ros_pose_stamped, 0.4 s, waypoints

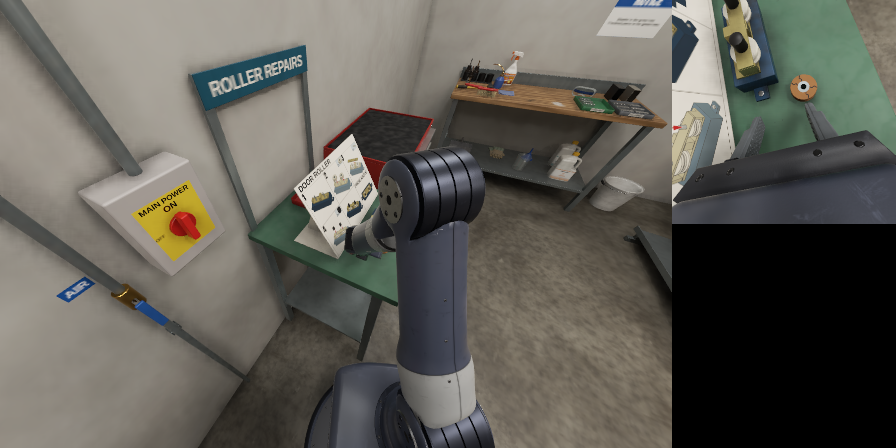R 527 93 32, 54 -23 -81, -36 -93 2, 60. Base. Camera 21 163 669, 69 7 -72, 11 -99 0
pose: {position: {x: 0.5272, y: 0.0932, z: 0.0322}, orientation: {x: 0.936, y: -0.172, z: 0.300, w: 0.068}}
gripper: {position: 0.0604}
base: {forward: 0.0000, left: 0.0000, turn_left: 0.000}

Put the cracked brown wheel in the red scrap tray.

pose: {position: {x: 0.5277, y: 0.0859, z: 0.0597}, orientation: {x: 0.936, y: -0.172, z: 0.300, w: 0.067}}
base: {forward: -0.0001, left: 0.0001, turn_left: 0.000}
